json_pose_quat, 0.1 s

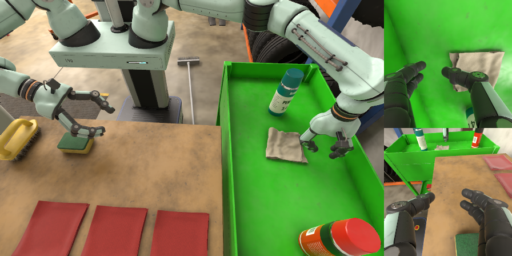R 520 110 897, 2 82 -57, 99 -8 -8, 60, tips 0 -42 177, 15 41 178, -15 41 178. L 524 808 798, 1 6 -100, -9 -99 -6, 40, tips 0 -3 168, 15 -60 178, -15 -72 178. Camera 872 433 1345, -60 -6 -80, -8 100 -2
{"right": {"position": [0.520, 0.110, 0.897], "rotation": [0.339, -0.665, -0.588, -0.313], "gripper": 0.060, "thumb": [0.000, -0.042, 0.177], "index": [0.015, 0.041, 0.178], "middle": [-0.015, 0.041, 0.178]}, "left": {"position": [0.524, 0.808, 0.798], "rotation": [0.032, -0.999, 0.045, -0.002], "gripper": 0.040, "thumb": [0.000, -0.003, 0.168], "index": [0.015, -0.060, 0.178], "middle": [-0.015, -0.072, 0.178]}}

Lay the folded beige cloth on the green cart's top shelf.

{"right": {"middle": [-0.015, 0.041, 0.179]}, "left": {"position": [0.524, 0.807, 0.798], "rotation": [0.032, -0.998, 0.044, -0.002], "thumb": [0.000, -0.002, 0.168]}}
